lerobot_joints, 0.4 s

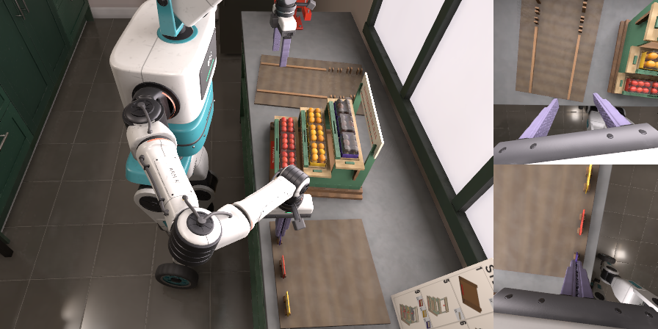R joints 92 60 -111 114 -96 73 -46, 399 -280 868, -1 0 -100, -98 -18 1, 2. L joints 91 82 -77 127 99 -101 66, 330 350 1029, 0 0 -100, 34 -94 0, 86. Torso joints 396. Base. Camera 331 -782 1816, -5 61 -79, 99 13 4
{"right_j1.pos": 92.1, "right_j2.pos": 60.2, "right_j3.pos": -110.6, "right_j4.pos": 113.9, "right_j5.pos": -96.3, "right_j6.pos": 72.8, "right_j7.pos": -46.0, "right_grip.pos": 2, "left_j1.pos": 91.0, "left_j2.pos": 82.2, "left_j3.pos": -76.7, "left_j4.pos": 127.2, "left_j5.pos": 98.6, "left_j6.pos": -101.4, "left_j7.pos": 65.8, "left_grip.pos": 67, "t1.pos": 396.2, "forward.pos": 0.0, "left.pos": 0.0, "turn_left.pos": 0.0}

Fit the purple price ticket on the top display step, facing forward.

{"right_j1.pos": 92.5, "right_j2.pos": 60.4, "right_j3.pos": -110.3, "right_j4.pos": 114.1, "right_j5.pos": -95.9, "right_j6.pos": 73.4, "right_j7.pos": -46.1, "right_grip.pos": 0, "left_j1.pos": 91.0, "left_j2.pos": 82.2, "left_j3.pos": -76.7, "left_j4.pos": 127.2, "left_j5.pos": 98.6, "left_j6.pos": -101.4, "left_j7.pos": 65.8, "left_grip.pos": 67, "t1.pos": 396.2, "forward.pos": 0.0, "left.pos": 0.1, "turn_left.pos": 0.0}
